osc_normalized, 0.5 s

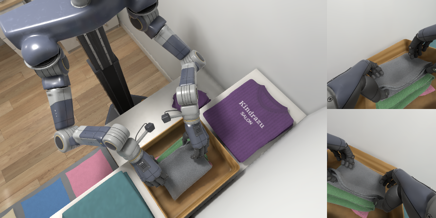R 623 -92 489, 16 25 -95, 99 -3 16, 46, tips 15 16 124, 21 78 125, 4 78 125, -13 78 122, -27 80 109. L 629 47 488, 13 -26 -96, -99 5 -15, 44, tips 15 -17 125, 21 -76 126, 4 -77 126, -12 -77 122, -28 -79 109. Base. Camera 689 -119 1286, -30 21 -93, 58 81 0

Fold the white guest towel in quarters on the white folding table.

[-0.012, 0.000, 0.015, 0.000, 0.000, 0.000, -0.29, -0.001, -0.039, 0.000, 0.000, 0.041, 0.000, 0.000, 0.040, 0.000, 0.000, 0.039, 0.000, -0.001, 0.030, 0.000, -0.011, -0.002, 0.013, 0.000, 0.000, 0.000, -0.28, 0.005, 0.041, 0.000, 0.000, -0.043, 0.000, 0.000, -0.040, 0.000, 0.000, -0.042, 0.000, 0.002, -0.031, 0.001, 0.000, 0.000, 0.000]
